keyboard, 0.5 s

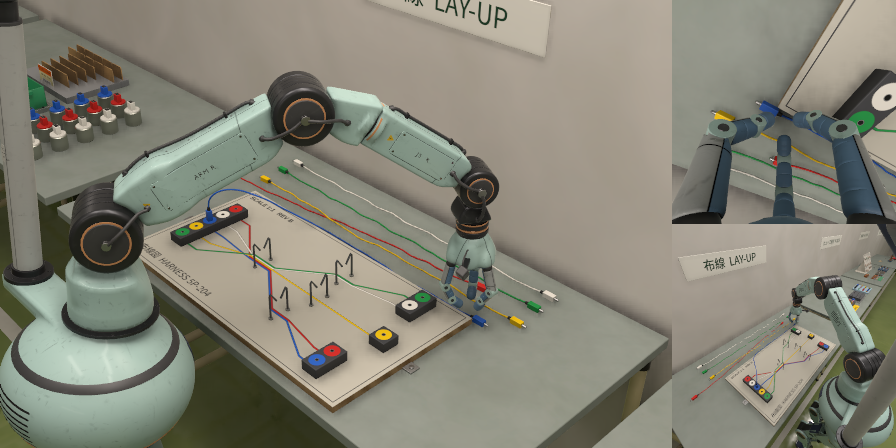R 246 1010 1362, 3 100 -3, -67 5 74, 25, tips 0 -21 146, 18 10 146, -18 11 147. Base. Camera 1044, 0 52 85, 100 1 0

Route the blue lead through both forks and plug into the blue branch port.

> a7 f12 w14 i13 j12
